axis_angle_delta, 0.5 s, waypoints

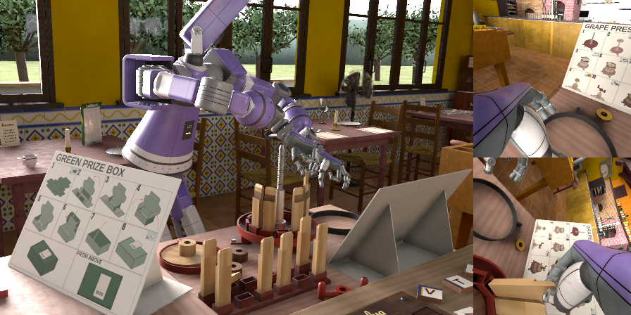R 526 24 236, 38 -42 -83, 73 68 -2, 2, tips 15 36 124, 22 54 125, 7 53 125, -10 33 67. L 502 298 133, 29 -50 -82, -87 -50 0, 68, tips 15 -5 125, 24 -88 125, 6 -88 125, -10 -41 65. Base. Camera 1192 -1328 616, -56 80 -22, 82 58 3

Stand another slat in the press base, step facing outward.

right position: 0.0 0.0 -0.3; rotation: -0.13 0.07 0.99 2.6; gripper: 0.0; thumb: 0.6 3.9 -2.2; index: -0.3 -1.9 -1.0; middle: -0.3 -2.0 -1.2; ring: 0.0 0.1 0.0
left position: -0.1 0.0 0.0; gripper: 6.8; thumb: 0.0 0.0 0.0; index: 0.0 0.0 0.0; middle: 0.0 -0.1 0.0; ring: 0.0 0.0 -0.1
base: 0.0 0.0 0.0
